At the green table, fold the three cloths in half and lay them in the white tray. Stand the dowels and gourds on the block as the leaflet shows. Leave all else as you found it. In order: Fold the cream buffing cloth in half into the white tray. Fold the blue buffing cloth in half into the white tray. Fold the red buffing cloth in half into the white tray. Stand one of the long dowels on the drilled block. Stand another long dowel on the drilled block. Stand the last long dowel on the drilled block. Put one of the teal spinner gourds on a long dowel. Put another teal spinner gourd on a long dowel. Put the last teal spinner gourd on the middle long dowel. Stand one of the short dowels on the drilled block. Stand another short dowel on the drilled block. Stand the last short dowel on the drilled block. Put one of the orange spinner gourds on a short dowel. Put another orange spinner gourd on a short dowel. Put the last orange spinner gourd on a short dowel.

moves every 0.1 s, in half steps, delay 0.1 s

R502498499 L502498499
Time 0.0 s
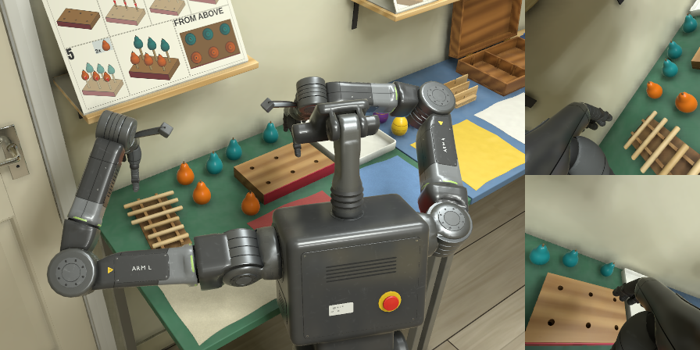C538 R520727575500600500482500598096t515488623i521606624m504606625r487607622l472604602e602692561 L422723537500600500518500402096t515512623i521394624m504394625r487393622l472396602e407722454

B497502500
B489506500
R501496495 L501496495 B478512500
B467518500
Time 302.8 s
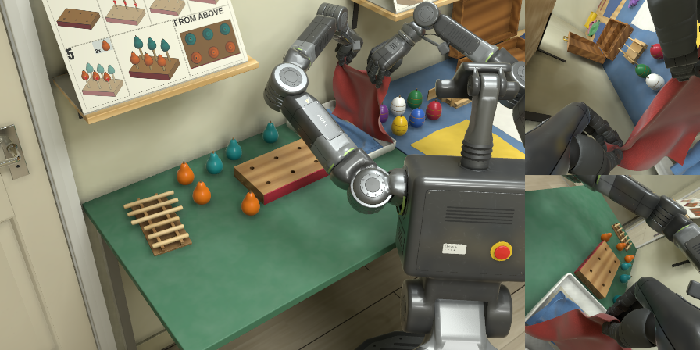C538 R582713626483595525418500443000t516542625i521553626m504549627r488547621l472548610e664692584 L562717664482595527418500443000t515460623i522447626m504449625r487453622l473451609e514686572

R486500483e492494498 L479500484
R489498485 L486500487
L493498492
hold
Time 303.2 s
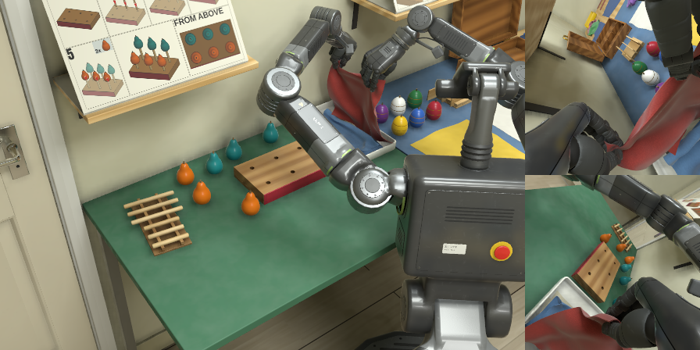C538 R578714623483595525418500443000t516542625i521553626m504549627r488547621l472548610e663691583 L557718661482595527418500443000t515460623i522447626m504449625r487453622l473451609e510687569

hold
hold
hold
hold
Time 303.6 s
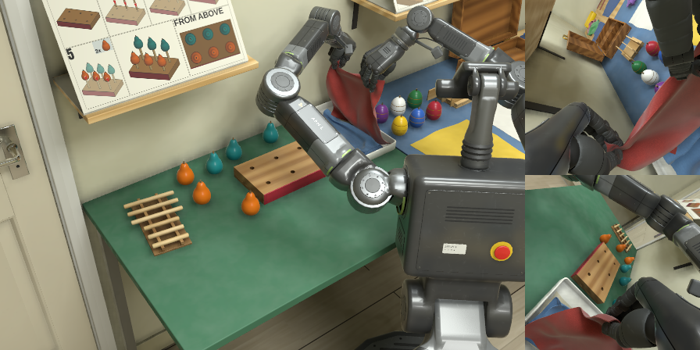C538 R578714623483595525418500443000t516542625i521553626m504549627r488547621l472548610e663691584 L557718661482595527418500443000t515460623i522447626m504449625r487453622l473451609e509687569

hold
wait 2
Le501506506
Le497522511
Le496532516
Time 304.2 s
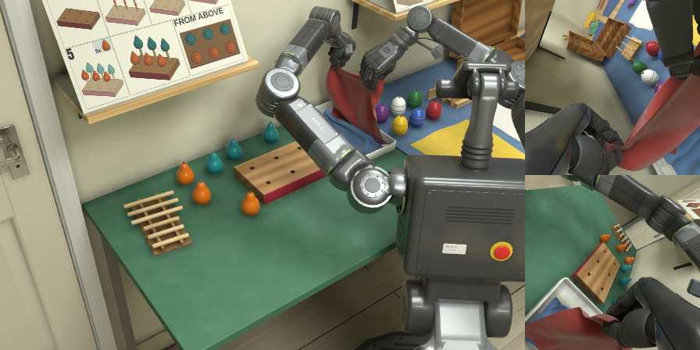C538 R578714623483595525418500443000t516542625i521553626m504549627r488547621l472548610e663691583 L557717661482595527418500443000t515460623i522447626m504449625r487453622l473451609e509688569

Le497536518
Le498540520
Le499544522
Le500540521
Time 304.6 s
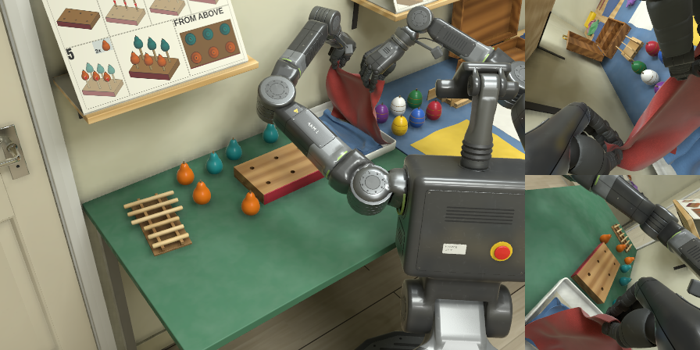C538 R578714623483595525418500443000t516542625i521553626m504549627r488547621l472548610e663691584 L557718661482595527418500443000t515460623i522447626m504449625r487453622l473451609e508694572

Re498500501 Le504538519
Le507536519
Le508540521
L501496497501498502500e510540522
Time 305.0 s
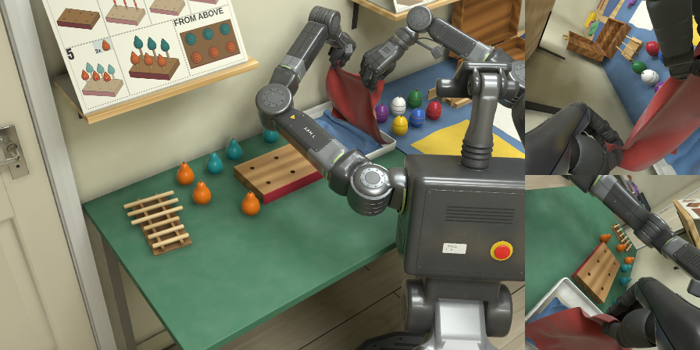C538 R578714623483595525418500443000t516542625i521553626m504549627r488547621l472548610e663691583 L557717661482595527418500443000t515460623i522447626m504449625r487453622l473451609e508702575

Le511534519
hold
hold
hold
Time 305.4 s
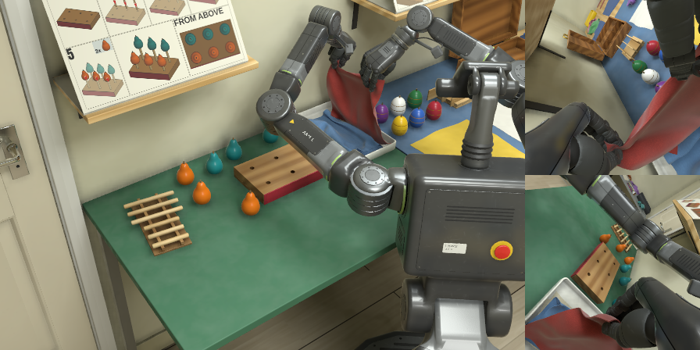C538 R578714623483595525418500443000t516542625i521553626m504549627r488547621l472548610e663690583 L557717661481595527418500443000t515460623i522447626m504449625r487453622l473451609e510708578

hold
L502498499
hold
hold
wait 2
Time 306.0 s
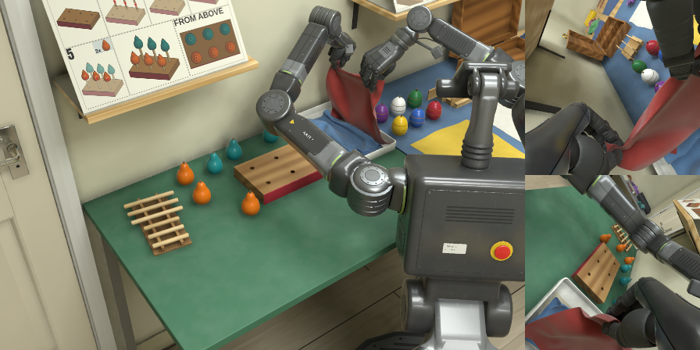C538 R578714623483595525418500443000t516542625i521553626m504549627r488547621l472548610e663691583 L557718661481595527418500443000t515460623i522447626m504449625r487453622l473451609e510708578

R499496494 L497492495
R494498490 L491486492e494492494
R488498486500500500500 L483480487e490480487
R485500486 L477482483500502500500e485482481
R484500484 L473484481e478482474
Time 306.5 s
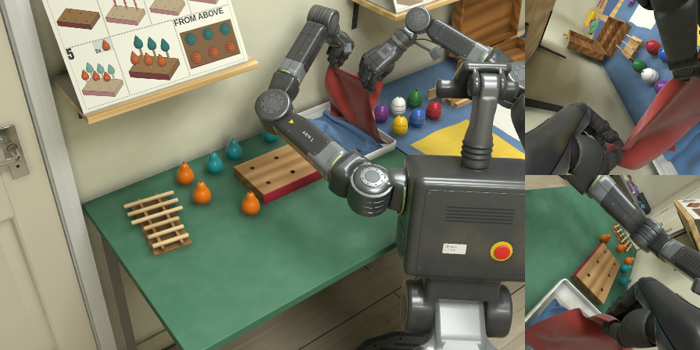C538 R577715622483595525418500443000t516542625i521553626m504549627r488547621l472548610e662691583 L555716660481595526418499443000t515460623i522447626m504449625r487453622l473451609e508706577

R484506484 L472496479e478486474
R484502484 L472496479e476486470
R485500481 L473496477e475488473
R488506484 L479506480e482500480
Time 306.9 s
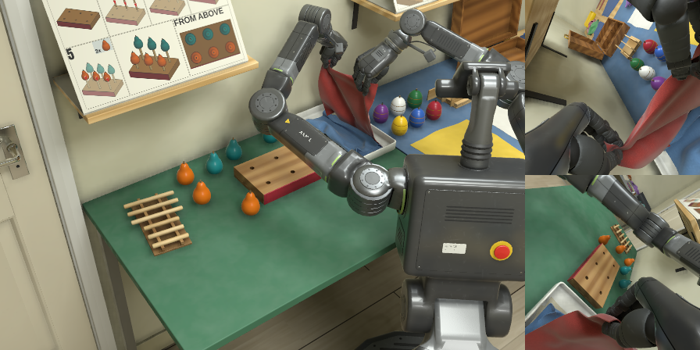C538 R573715620483595525418500443000t516542625i521553626m504549627r488547621l472548610e660690583 L549714656481595527418500443000t515460623i522447626m504449625r487453622l473451609e504702571

R493504492 L484504488e488502486
Le496498493
R501498495
hold
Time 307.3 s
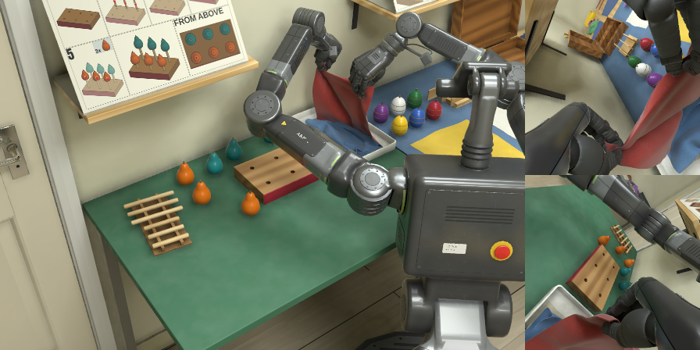C538 R570717618483595525418500443000t516542625i521553626m504549627r488547622l472548610e659691583 L545716654481595527418500443000t515460623i522447626m504449625r487453622l473451609e501702568

L501498497
hold
hold
hold
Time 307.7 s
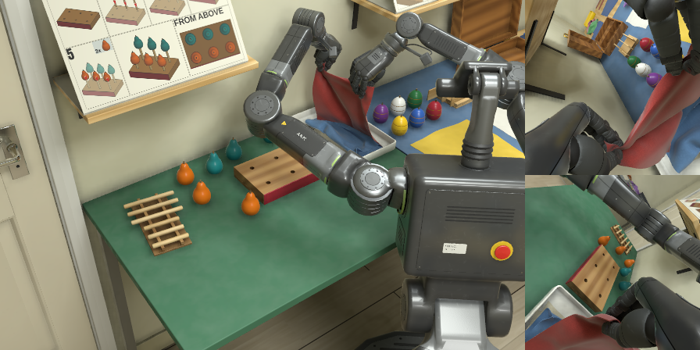C538 R570717618483595525418500443000t516542625i521553626m504549627r488547622l472548610e659691583 L545716654481595527417500443000t515460623i522447626m504449625r487453622l473451609e501702567

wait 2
L503494498502500499500
R505492497 L504492500501500495500
R508486498 L508486502501500490500
R511480498 L512482505501500486500
R513476499498500501500e495498496 L517480506501500481500e504496502
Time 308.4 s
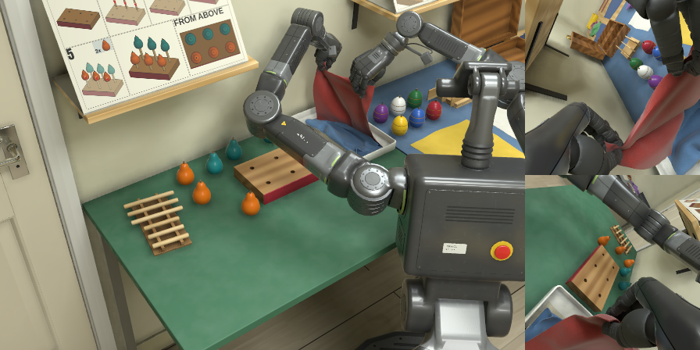C538 R571716618483595525418500443000t516542625i521553626m504549627r488547622l472548610e659690583 L546715654485595527418503443000t515460623i522447626m504449625r487453622l473451609e501702567

R514474501 L519480510500500477500
R515476503 L519480510502502476500
R515478503 L518484511501502478500
R519480505 L519488512501502478500
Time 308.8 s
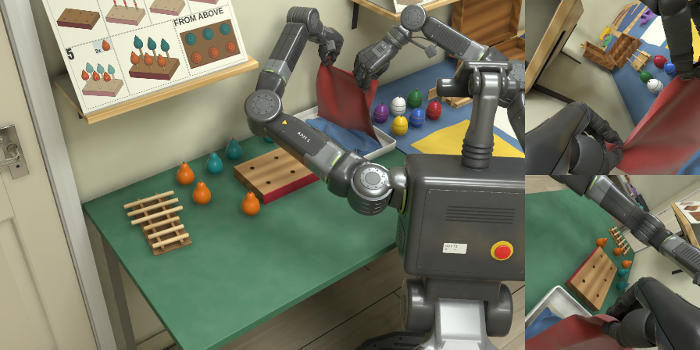C538 R573711619483596524418499443000t516542625i521553626m504549627r488547622l472548610e658689582 L550711656499596527419515444000t515460623i522447626m504449625r487453622l473451609e501702568

R522482506 L521488513499504478500e506498506
R522484506 L523488512499504478500e507494508
R522486506 L523488512499504478500e508500509
R523486508 L523492512501504478500e507508512
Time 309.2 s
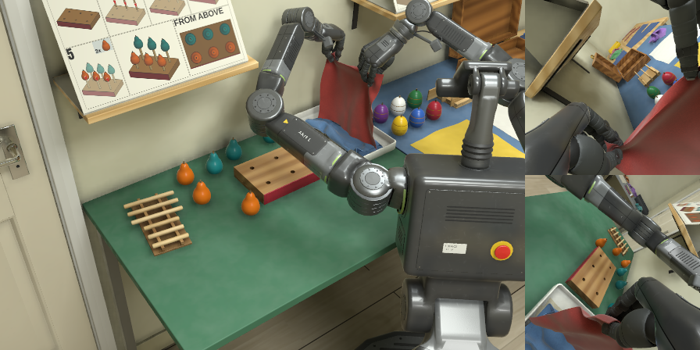C538 R576708621483596524418499443000t516542625i521553626m504549627r488547622l472548610e659688582 L554710659515595526421527446000t515460623i522447626m504449625r487453622l473451609e502702569

R523486508 L521492513501506478500e509506516
R525488507 L524490514499506478500e512502514
R526494508 L525494516499504478500
R524494509 L527494515500504479500
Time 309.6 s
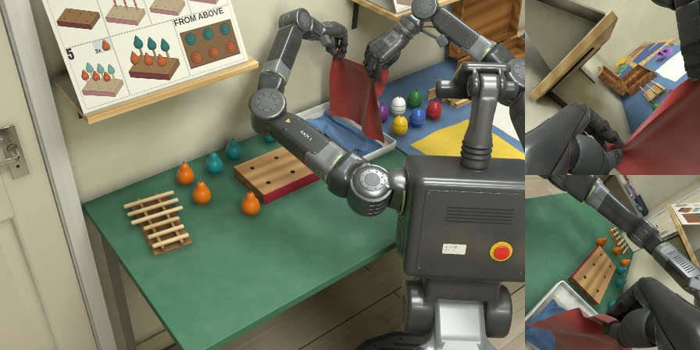C538 R581706623483596524418499443000t516542625i521553626m504549627r488547621l472548610e660688582 L559709662530592525424539448000t515460623i522447626m504449625r487453622l473451609e504703571

R520496507 L520498511500504484500
R514496504 L516496507499502487500
R509498499
L504496500501500497500
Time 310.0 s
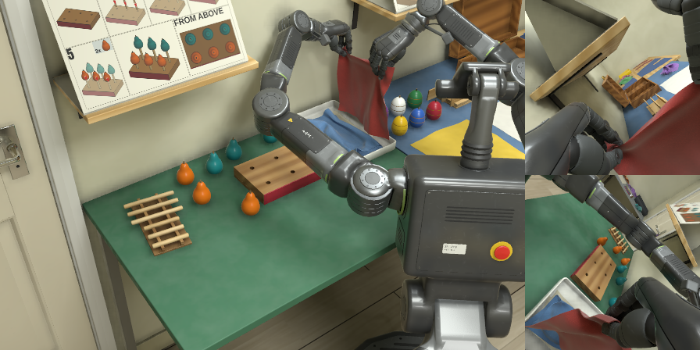C538 R584705626483596524418499443000t516542625i521553626m504549627r488547621l472548610e662688582 L563708665541588523428547450000t515460623i522447626m504449625r487453622l473451609e506705574

hold
hold
hold
hold
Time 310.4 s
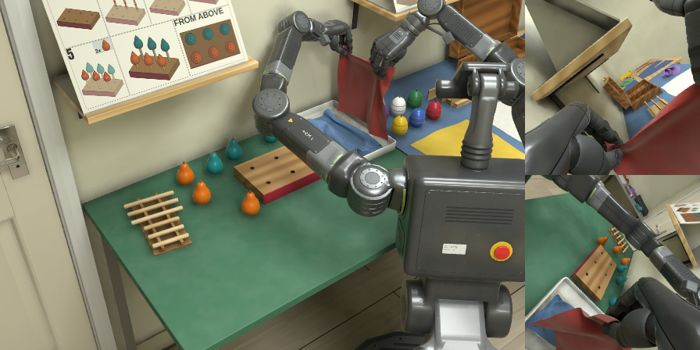C538 R585705626483596524418499443000t516542625i521553626m504549627r488547621l472548610e662688582 L564708665543587523428548450000t515460623i522447626m504449625r487453622l473451609e506705574

hold
hold
hold
hold
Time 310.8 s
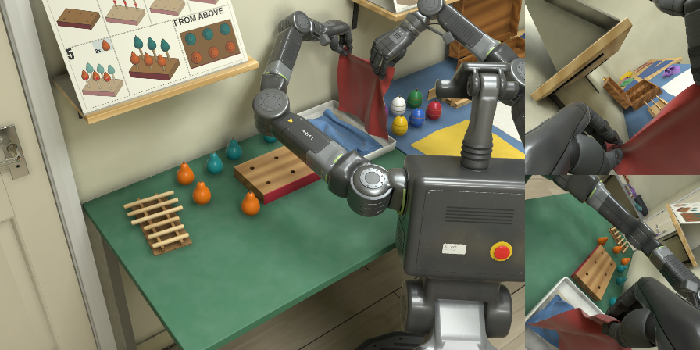C538 R585705626483596524418499443000t516542625i521553626m504549627r488547621l472548610e662688582 L564708665543587523428548450000t515460623i522447626m504449625r487453622l473451609e506705574

hold
hold
hold
hold
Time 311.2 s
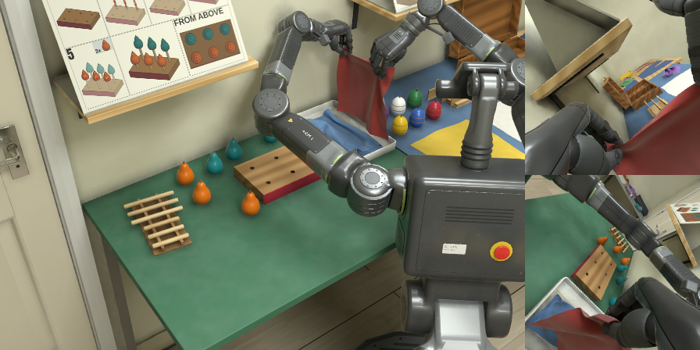C538 R585705626483596524418499443000t516542625i521553626m504549627r488547621l472548610e662688582 L564708665543587523428548450000t515460623i522447626m504449625r487453622l473451609e506705574

hold
hold
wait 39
R504504500 L505504501
R506510503 L507512505
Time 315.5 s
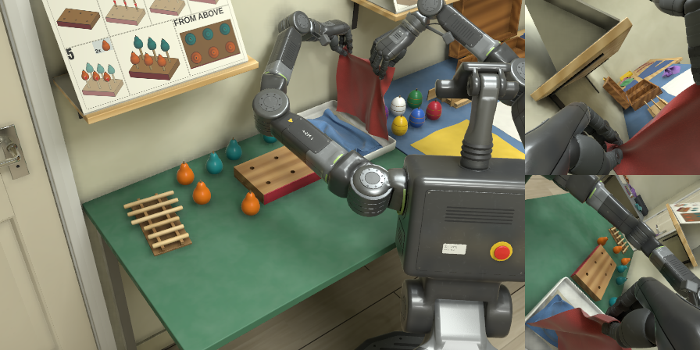C538 R585705626483596524418499443000t516542625i521553626m504549627r488547621l472548610e662688582 L564708665543587523428548450000t515460623i522447626m504449625r487453622l473451609e506705574

R508520509502500499500 L508522509
R505524509 L505526509501502502500
R496524500e499510505 L493522500
R485520490e498504504 L480516486
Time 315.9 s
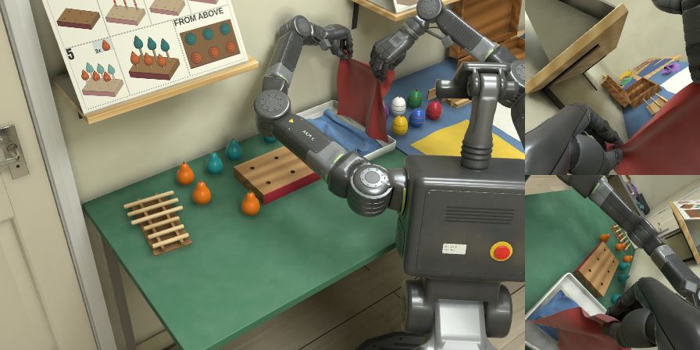C538 R585710628483596524418500443000t516542625i521553626m504549627r488547621l472548610e662690583 L564713667542588523428548451000t515460623i522447626m504449625r487453622l473451609e507707575

R480514481 L471512478
R475512477 L470510476500500500500e479504480
R476512479 L474512478e480500477
R477516481 L475512480e482506480
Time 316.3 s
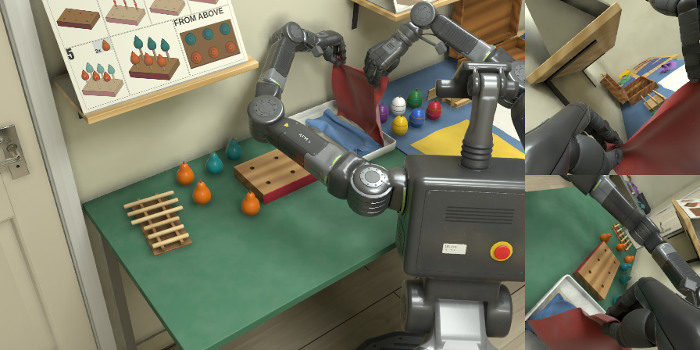C538 R580713625484596524418500443000t516542625i521553626m504549627r488547621l472548610e662691583 L558716664542588523428548450000t515460623i522447626m504449625r487453622l473451609e503708572

R480518481 L475516480
R479518480 L474516478
R479520480 L475516477
R480520481 L476516479e485500481
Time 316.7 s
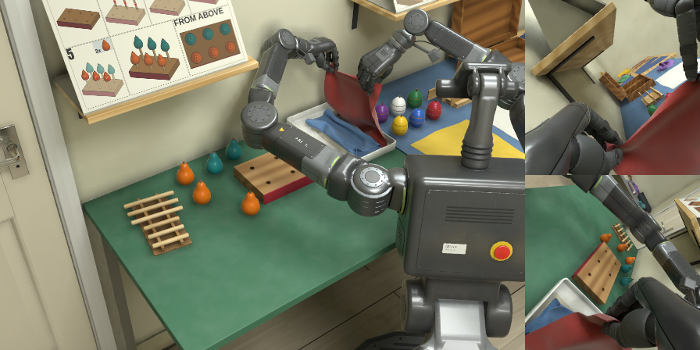C538 R576717622484596524418500443000t516542625i521553626m504549627r488547621l472548610e662692584 L553720660542588523428548450000t515460623i522447626m504449625r487453622l473451609e498710567

R487518485 L481512483
R491512489 L489506488
R498506492 L495504491
R500502496 L500500496
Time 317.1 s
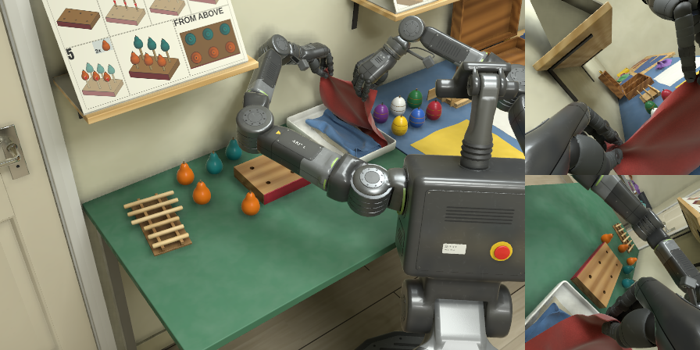C538 R573720620483596524418500443000t516542625i521553626m504549627r488547621l472548610e661694584 L549723657542588523428548450000t515460623i522447626m504449625r487453622l473451609e495710563

hold
hold
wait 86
R498498492 L496498493
R490498487 L489498488
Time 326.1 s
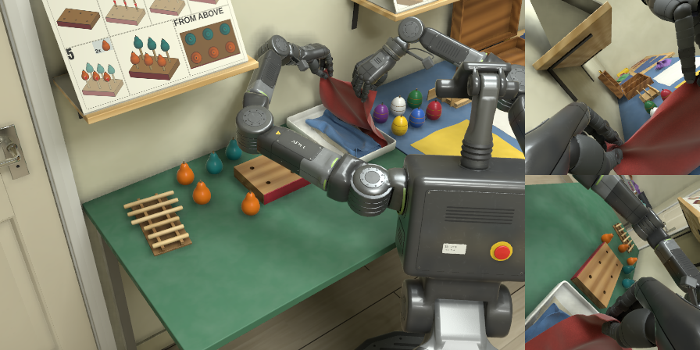C538 R573721620483596524418500443000t516542625i521553626m504549627r488547621l472548610e661694584 L549723657542588523428548450000t515460623i522447626m504449625r487453622l473451609e495710563

R481498483 L478498482
R476500479 L475498480
R475500477 L472498479
R475500477 L474498478500500500500
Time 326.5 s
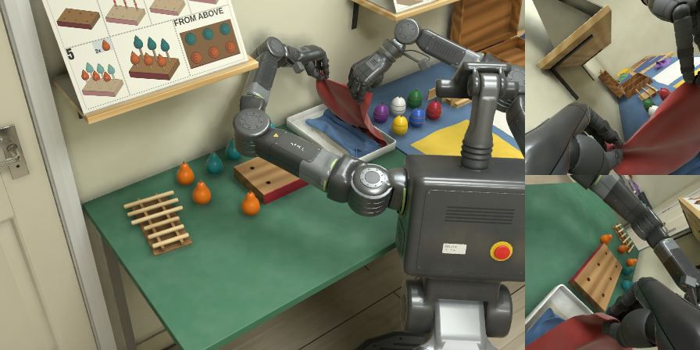C538 R569721618483596524418500443000t516542625i521553626m504549627r488547621l472548610e659694584 L545724654542588523428548450000t515460623i522447626m504449625r487453622l473451609e493711560

R476500479 L474498478
R477500481 L474498478
R483500482e483492494 L478498482
R488498486e487494494 L486498487e495492491
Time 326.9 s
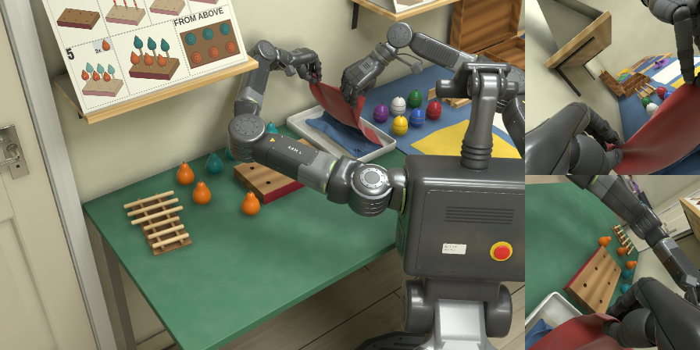C538 R563722614483596524418500443000t516542625i521553626m504549627r488547621l472548610e655694583 L539724650542587523428548450000t515460623i522447626m504449625r487453622l473451609e490712555

L496498493e500492500
hold
hold
R502498496
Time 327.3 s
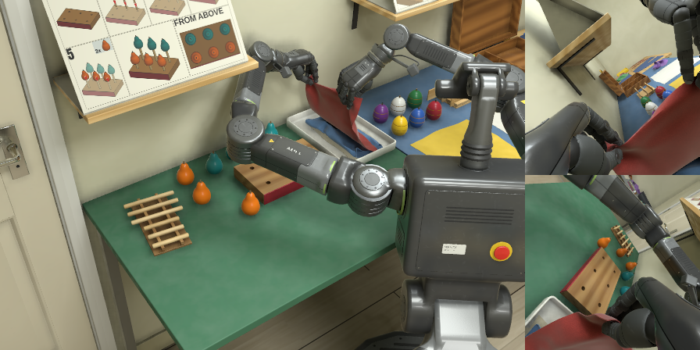C538 R562722612483596524418500443000t516542625i521553626m504549627r488547621l472548610e654693583 L537724649542588523428548450000t515460623i522447626m504449625r487453622l473451609e490711554

hold
L501496497
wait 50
L501498497
R502502496 L502504499498500504500
R502510496 L502512499498498508500
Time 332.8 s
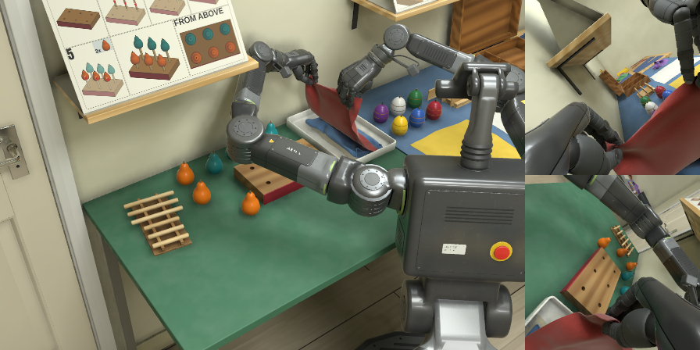C538 R561722612483596524418500443000t516542625i521553626m504549627r488547621l472548610e654693583 L537724649542588523428548450000t515460623i522447626m504449625r487453622l473451609e490712554

R503518498 L504518500496498514500
R503522498 L503522498495498515500
R502524496 L503524498496498516500
R502524496 L503524498496496516500
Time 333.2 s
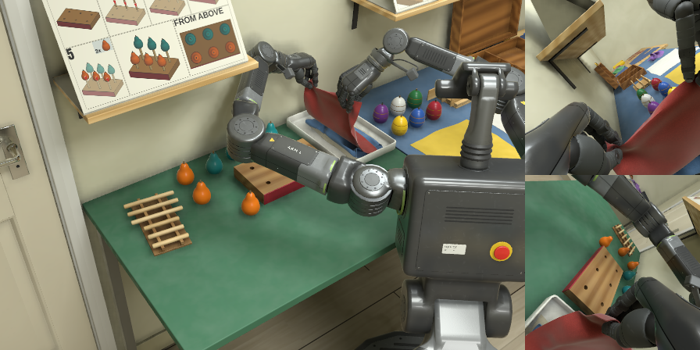C538 R561725612483596524418500443000t516542625i521553626m504549627r488547621l472548610e655695584 L537728649535591521425541448000t515460623i522447626m504449625r487453622l473451609e490711554

R502524496 L502522496493494516500
R500524496 L500522496492492514500
R496524493 L497522495492492514500
R495524491 L495520496492492514500
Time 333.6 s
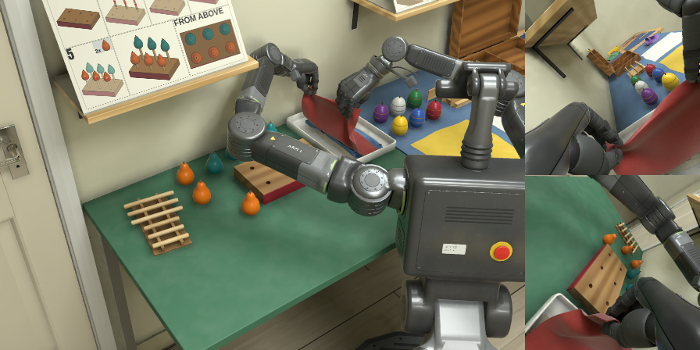C538 R561731612483596524418500443000t516542625i521553626m504549627r488547622l472548610e656698585 L537734649524595517423530443000t515460623i522447626m504449625r487453622l473451609e490710554

R492522491e496510500 L494520494491492512500
R492520491e493506500 L493518492491494512500
R494516490 L493514492492494509500
R495510491 L496508493495496507500
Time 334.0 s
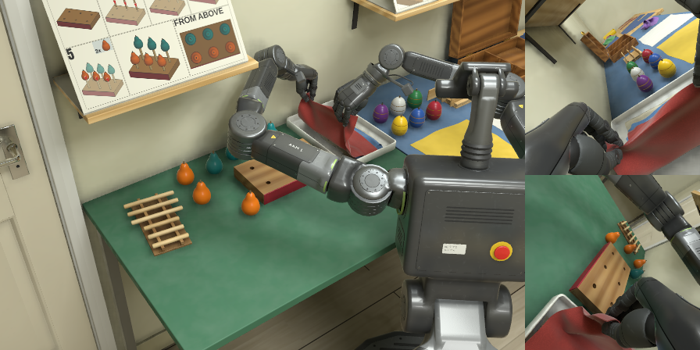C538 R559736611483596524418500443000t516542625i521553626m504549627r488547622l472548610e656700585 L535739647515598512424519438000t515460623i522447626m504449625r487453622l473451609e490709554

L500504496
hold
hold
hold
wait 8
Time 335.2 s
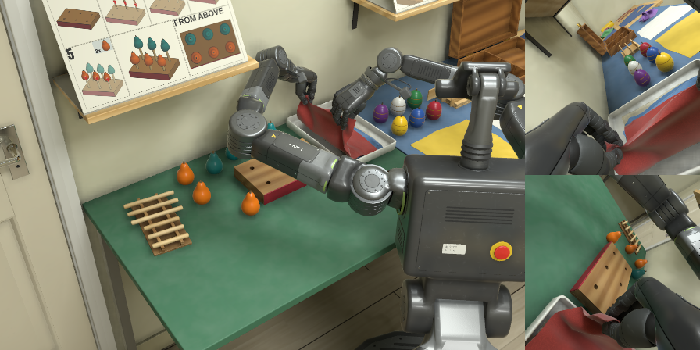C538 R559738610483596524418500443000t516542625i521553626m504549627r488547622l472548610e656700585 L534740647512599510425515436000t515460623i522447626m504449625r487453622l473451609e491708554

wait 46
R507502500 L503498501498498504500
R513506502 L505500501496494505500
R519510505501500502500 L511502503494492506500
R523512508 L514504504495490507500
R526514508 L516506507493490508500
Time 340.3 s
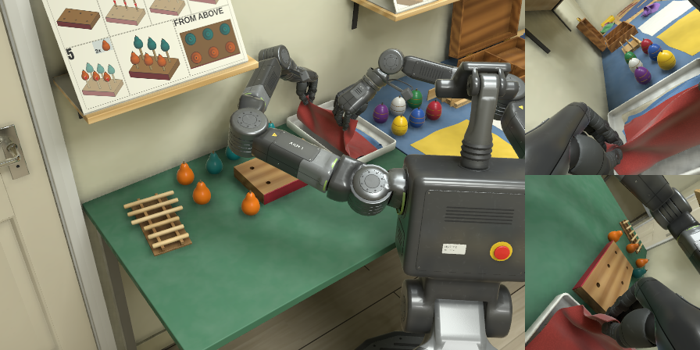C538 R560739611483595525418500443000t516542625i521553626m504549627r488547622l472548610e658701586 L535741647509599507427512433000t515460623i522447626m504449625r487453622l473451609e491707555

R526516508 L516506507493490508500
R523516508 L516508507493490508500
R523516508 L518510508493490508500
R525516507 L518510508495488507500
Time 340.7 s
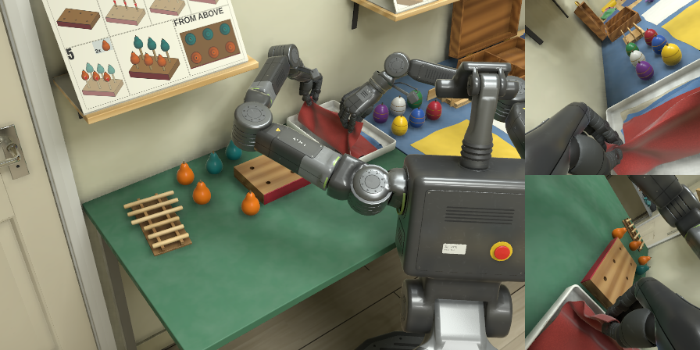C538 R565743614483595525418500443000t516542625i521553626m504549627r488548622l472548610e662704588 L538743649503600503431504428000t515460623i522447626m504449625r487453622l473451609e494705558

R525516507 L521512509499488505500
R524516505e515506503 L521514509500488504500
R524516505 L524516509502486503500
R525518507 L525518511503486505500
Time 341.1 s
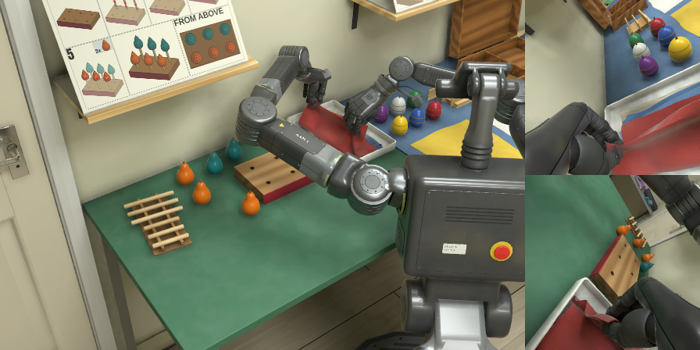C538 R569747616483595525418500443000t516542625i521553626m504549627r488548622l472548610e666706589 L542746651499600500437500422000t515460623i522447626m504449625r487453622l473451609e496703561

R522520506 L525520511503486505500
R521520504 L525522511504486502500
R521520504 L524522509504486502500e509506516
R518522503 L521526509501486502500e513504518
